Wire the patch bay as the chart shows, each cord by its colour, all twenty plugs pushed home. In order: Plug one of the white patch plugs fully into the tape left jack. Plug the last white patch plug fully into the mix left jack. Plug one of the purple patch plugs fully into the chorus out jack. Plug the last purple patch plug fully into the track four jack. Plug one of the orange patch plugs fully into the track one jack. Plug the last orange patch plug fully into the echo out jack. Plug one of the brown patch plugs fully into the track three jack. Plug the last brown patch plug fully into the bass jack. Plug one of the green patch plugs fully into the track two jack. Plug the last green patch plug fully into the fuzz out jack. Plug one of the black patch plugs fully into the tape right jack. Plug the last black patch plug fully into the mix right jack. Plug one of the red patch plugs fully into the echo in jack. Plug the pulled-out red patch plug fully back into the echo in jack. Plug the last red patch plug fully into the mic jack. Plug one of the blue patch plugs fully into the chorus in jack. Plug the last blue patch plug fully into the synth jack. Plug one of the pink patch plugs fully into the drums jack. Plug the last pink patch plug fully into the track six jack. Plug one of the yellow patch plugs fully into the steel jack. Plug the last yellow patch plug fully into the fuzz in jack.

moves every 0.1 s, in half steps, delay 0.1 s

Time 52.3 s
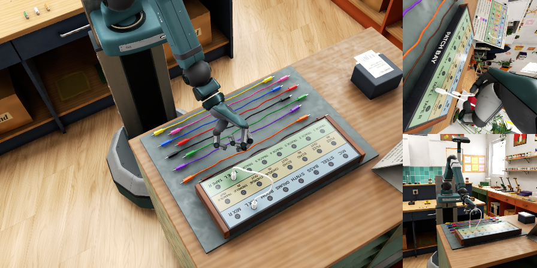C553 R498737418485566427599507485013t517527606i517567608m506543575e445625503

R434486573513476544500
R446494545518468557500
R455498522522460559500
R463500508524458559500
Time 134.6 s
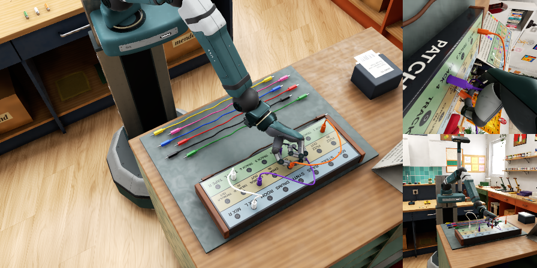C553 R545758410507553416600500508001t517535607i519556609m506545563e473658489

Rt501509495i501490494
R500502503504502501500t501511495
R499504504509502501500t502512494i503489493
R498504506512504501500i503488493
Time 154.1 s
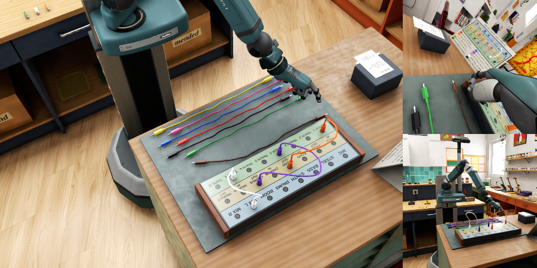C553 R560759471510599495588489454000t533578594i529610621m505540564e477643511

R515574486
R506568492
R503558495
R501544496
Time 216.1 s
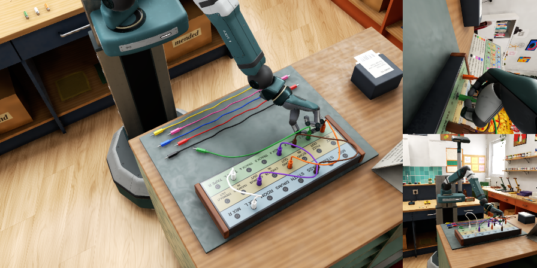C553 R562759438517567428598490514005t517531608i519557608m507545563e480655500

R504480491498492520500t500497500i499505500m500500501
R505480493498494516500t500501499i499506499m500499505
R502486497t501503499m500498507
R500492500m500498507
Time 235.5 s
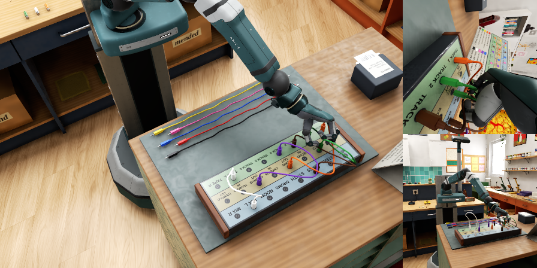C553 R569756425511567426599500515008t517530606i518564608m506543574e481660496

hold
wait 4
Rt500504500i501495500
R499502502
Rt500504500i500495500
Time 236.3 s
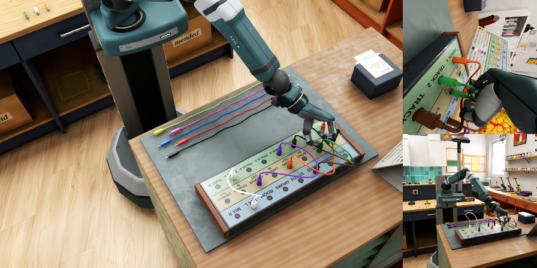C553 R569756425511567426599500515003t518533606i518560608m506543574e481660496

Ri500495500
R500502500t500502500i500495500
R500504500t500497500i501495500
R500506500i501495499
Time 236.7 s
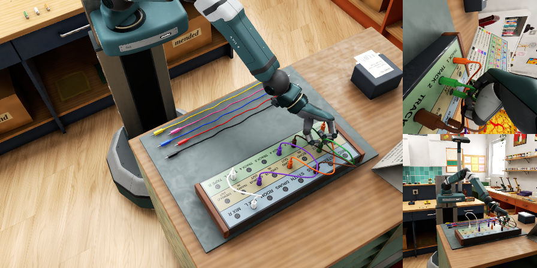C553 R569756425511567426599500515000t517536606i519555608m506543574e481661496

Rt501503498i501496497
Rt501513493i502489492m500500498
Rt503521487i504484487m500500497
R497504500t503523486i504481485m500500497
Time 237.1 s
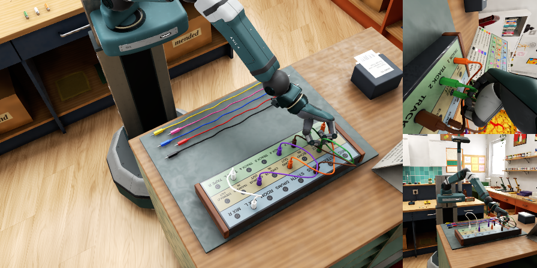C553 R569756425511567426599500515000t518536606i519553607m506543573e481661496

Ri504480485m500500497
Rm500500497
Rt503523485i505479484m500500497
Ri505478483m500500497
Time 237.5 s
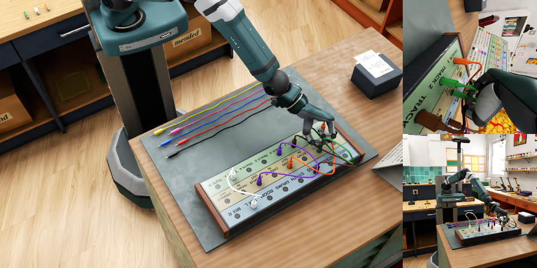C553 R569756425511567426599500515000t517537606i519553608m506543569e481661496

hold
R498508499t504523483m500500497
R500510500
R498514499m500500497
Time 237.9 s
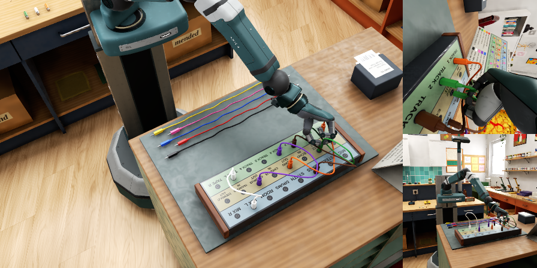C553 R569756425512567426599499515000t517537606i519553608m507543566e481661496

R497518498
R497520498
R497524498m500501499
R497526498
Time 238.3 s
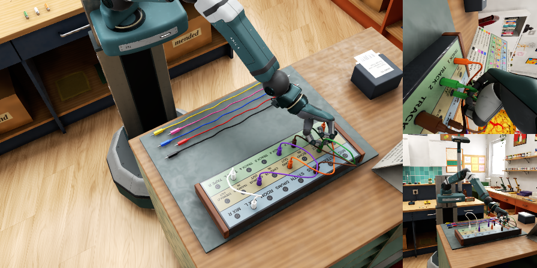C553 R569757425512566426599499515000t517537606i519554608m507544564e481662496

R494528498
hold
R497524498
R498510499
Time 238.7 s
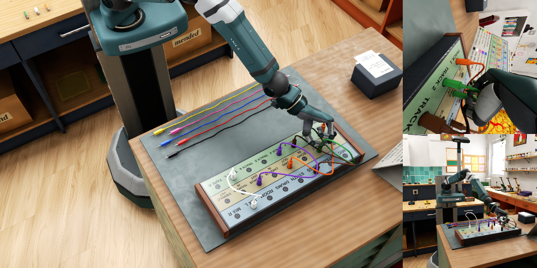C553 R569758425512567426599499515000t517537606i519554608m507544563e481662496

R498500499
R500498500
hold
R498498499t503522485i505478483m500501499
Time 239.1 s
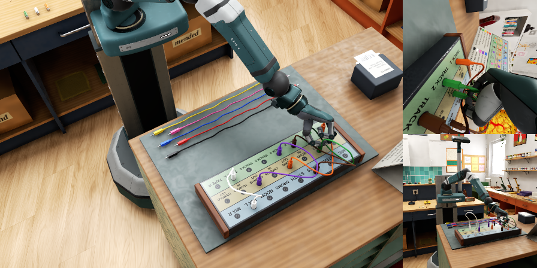C553 R569758426511567427599500515000t517537607i519553609m507544563e481662496

Rt504523484
Rt504524483i506477481
hold
R498498499
R498496499
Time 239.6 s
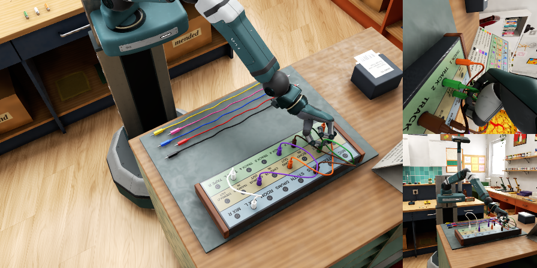C553 R569757425511567426599500515000t517537607i519553609m507545562e481661496

hold
hold
Rt503522485i505479483m500499501
Rt501511493i502492491m500501504
Rt500496498i499507497m500499509
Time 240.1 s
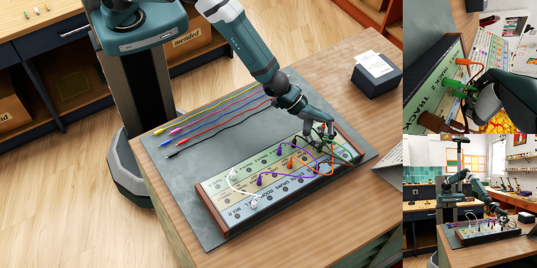C553 R569757425511567426599500515000t518538606i521555609m507545565e481661496

Rt500490500i498513498m500498509
Rt499488502i495513499m500499508
Ri497509501
Rt499497500i499502501
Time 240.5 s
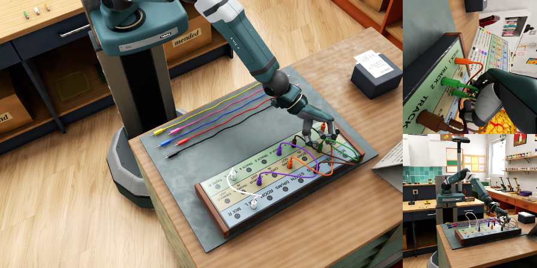C553 R569757425511567426599500515013t517527607i517567607m507544574e481661496

Rt500500499
Ri500499500m499500501
hold
R500498500m499499501
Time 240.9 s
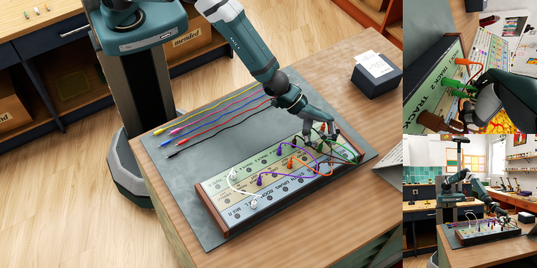C553 R569757425511567426599500515013t517527606i517567608m506544574e481661496

R499496502
R497488510
R496476519500498500500
R494458525m501501499
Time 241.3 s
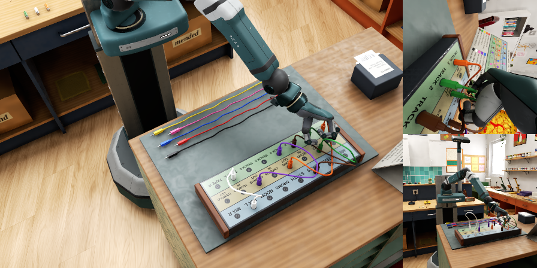C553 R569754427512567427599500516013t517527606i517567608m506543575e480658497

R495440528500496500500
R481440533
R460458540500498503500
R434472549501498506500
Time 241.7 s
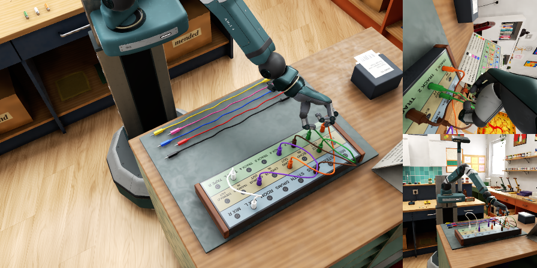C553 R564744435513567427598500518013t517527606i517567608m507544574e475647502

R413472561500496507500
R398468572499496509500
R389466578497494510500
R381470565498490523500
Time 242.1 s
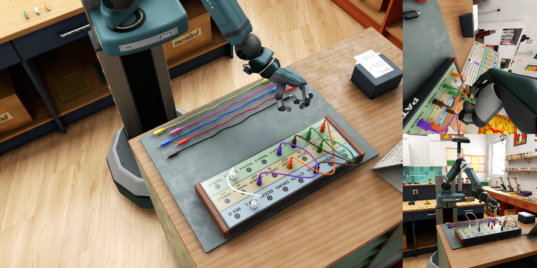C553 R544737450512566426598506521013t517527606i517567608m507544574e463630511

R374480543498482545500
R372490518498474562500
R380496496499468570500
R388500482505462572500
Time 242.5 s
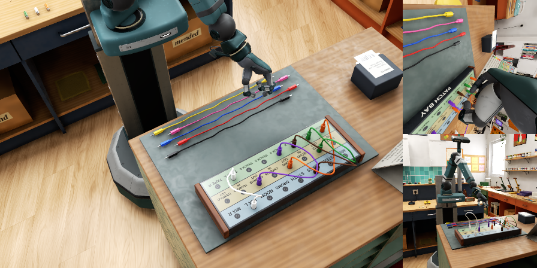C553 R519734456499567425583542537013t517527606i517567608m507544574e449620518

R395502472514458571500
R397504466521456567500
R394504462529454562500
R394506459537452555500
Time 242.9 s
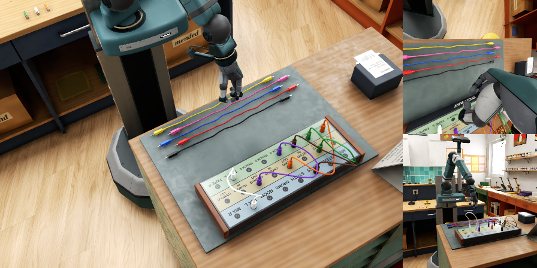C553 R494735450489575434533565568013t517527606i517567608m507544574e446621514

R392510458547452548500
R394516459554454541500
R397522459562456529500
R404540462565460519500
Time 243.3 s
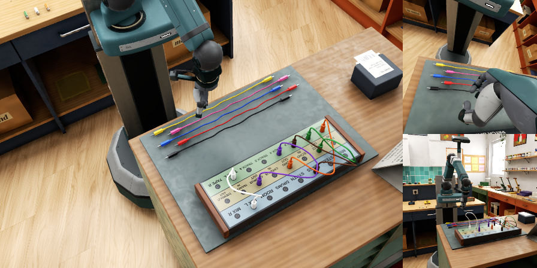C553 R474738443486590459495541591013t517527606i517567608m507544574e447628499

R414566466567464508500
R439588476558472502500
R472600488534484500500
R496592499516492499500
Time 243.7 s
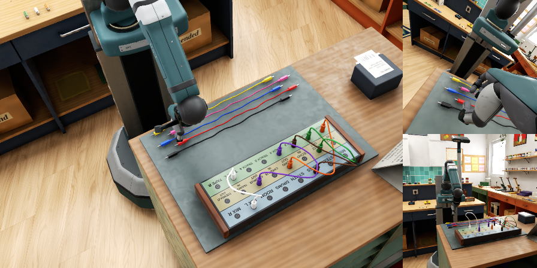C553 R460755439488599493475503597013t517527606i517567608m507544574e448647478

R503572502507494500500
R503546500503496500500
hold
hold
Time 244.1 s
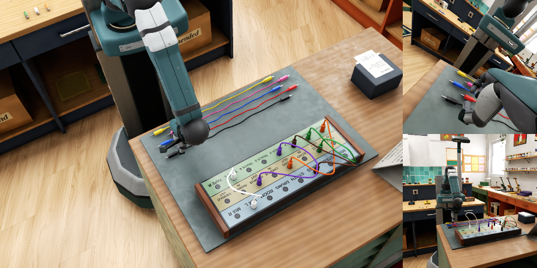C553 R461766439488599497472500596013t517527606i517567608m507544574e450655474

R500500503
R499500502500500500500
R494514498500502500500
R482536495500506500500
